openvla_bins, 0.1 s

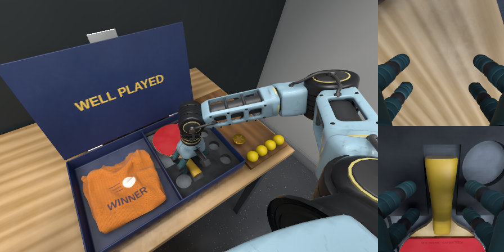R 5 124 637, 0 66 76, -85 40 -35, 52, tips 18 -35 131, 19 34 131, -19 34 131, -19 -35 131. L -424 223 352, 0 66 75, 3 75 -66, 69, tips 19 43 131, 19 -42 131, -19 -43 131, -19 43 131. Base. Head -32 49. Camera 1403, 0 -66 -75

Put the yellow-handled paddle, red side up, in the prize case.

128 124 123 128 128 128 119 128 128 128 128 128 128 128 128 128 128 128 128 128 128 128 128 128 128 158 128 128 128 128 128 128 128 128 128 128 128 128 128 128 128 128 128
